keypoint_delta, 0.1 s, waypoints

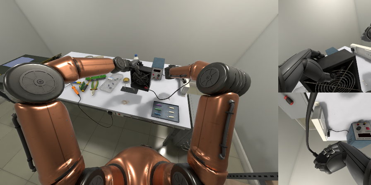R 361 389 581, 92 -20 34, -5 79 61, 30, tips 13 17 104, 18 60 105, 3 59 105, -10 58 102. L 15 370 544, 55 82 18, -17 32 -93, 47, tips 13 -8 105, 18 -67 105, 3 -68 105, -11 -69 102. Camera 1410, 0 74 67, 100 0 0

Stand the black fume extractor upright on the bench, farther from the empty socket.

R493504514516546475512510470t500531489i499481495m500490497r500496499 L496500462502495519493505493t503466491i499515498m500509498r500503500
